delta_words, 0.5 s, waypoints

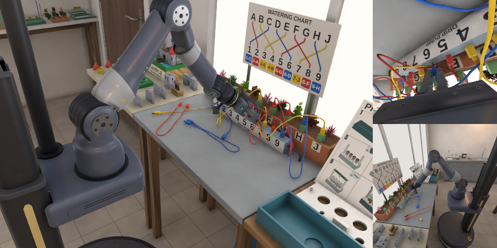R 279 629 1089, 77 62 16, -21 0 98, 12. Base. Camera 1532, 1 53 85, 100 -1 0

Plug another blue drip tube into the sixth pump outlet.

R left 1 down 15 close 12 B500500500
